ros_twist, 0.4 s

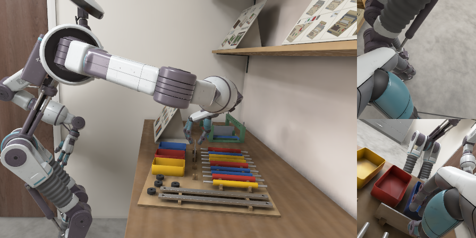R 569 -339 912, -11 5 -99, -88 46 12, 18, tips 21 39 153, 34 78 154, 9 77 154. L -4 355 619, -53 33 -78, -1 92 40, 119, tips 21 14 152, 30 -130 154, 6 -130 154. Base. Camera -14 -1360 1280, 42 88 -23, 91 -42 6

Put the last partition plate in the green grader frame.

right_twist: {linear: {x: 0.000, y: 0.000, z: -0.055}, angular: {x: 0.00, y: 0.00, z: 0.00}}
right_gripper: {position: 0.018}
right_thumb: {thumb_x: 0.000, thumb_y: 0.000, thumb_z: 0.000}
right_index: {index_x: 0.000, index_y: 0.000, index_z: 0.000}
right_middle: {middle_x: 0.000, middle_y: 0.000, middle_z: 0.000}
left_twist: {linear: {x: 0.000, y: 0.000, z: 0.000}, angular: {x: 0.00, y: 0.00, z: 0.00}}
left_gripper: {position: 0.119}
left_thumb: {thumb_x: 0.000, thumb_y: 0.000, thumb_z: 0.000}
left_index: {index_x: 0.000, index_y: 0.000, index_z: 0.000}
left_middle: {middle_x: 0.000, middle_y: 0.000, middle_z: 0.000}
cmd_vel: {linear: {x: 0.000, y: 0.000}, angular: {z: 0.000}}
